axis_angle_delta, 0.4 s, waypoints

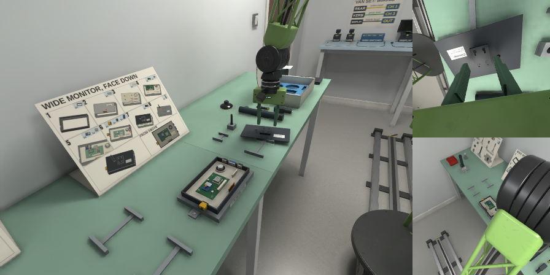R 668 -157 845, 2 9 -100, 96 -28 0, 50. Base. Camera 810 582 1246, 11 -84 -52, -99 -9 -8

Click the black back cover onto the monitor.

position: 0.3 0.6 -0.8; rotation: -0.25 -0.15 0.96 0.2
base: 0.0 0.0 0.0
